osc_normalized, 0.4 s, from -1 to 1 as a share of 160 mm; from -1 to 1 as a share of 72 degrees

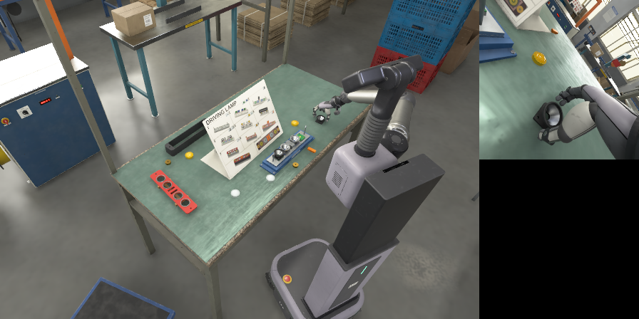R 577 -295 829, 0 0 -100, 89 46 0, 59, tips 12 4 105, 20 75 105, 6 75 105, -8 33 55. Base. Camera -415 685 1915, 61 -30 -74, -43 -90 1

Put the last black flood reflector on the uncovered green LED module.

[0.000, 0.000, 0.000, 0.000, 0.000, 0.000, -0.18, -0.001, 0.033, 0.000, 0.000, -0.045, 0.000, 0.000, -0.032, 0.000, 0.000, 0.000, 0.000, 0.000, 0.000, 0.000]
